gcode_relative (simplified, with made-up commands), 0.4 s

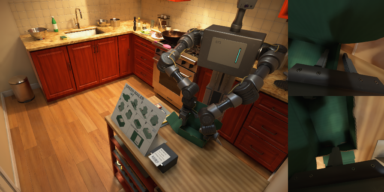R 470 -66 61, 0 0 -100, 100 -5 0, 0. L 449 113 36, -57 3 -82, 6 100 -1, 44. Base. Camera 1359 215 924, -66 -47 -58, -59 81 3

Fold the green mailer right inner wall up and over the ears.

T1 G91 G1 X-0.3 Y0.6 Z2.7
T2 G91 G1 X0.3 Y1.0 Z-1.7 A0.0 B0.0 C0.0 S43.6
